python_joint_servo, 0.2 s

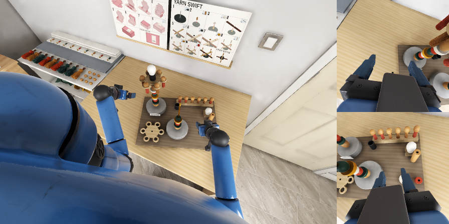R joints -26 -2 107 5 -61 -6, 515 16 145, 58 37 -73, 53 -85 0, 44. L joints 44 3 115 20 -83 -29, 476 487 213, 63 12 -77, 19 -98 0, 94. Torso joints 743. Base. Camera 93 30 874, 48 23 -85, 43 -90 0
right.servo_j([-0.456, -0.038, 1.864, 0.083, -1.073, -0.113])
right.gripper.move(0.044)
left.servo_j([0.761, 0.053, 2.011, 0.353, -1.457, -0.498])
left.gripper.move(0.094)
torso.move(0.743)
base.move(0.000, 0.000, 0.000)

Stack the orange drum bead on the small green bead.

right.servo_j([-0.367, -0.057, 1.800, 0.076, -0.980, -0.104])
left.servo_j([0.760, 0.053, 2.011, 0.352, -1.457, -0.498])
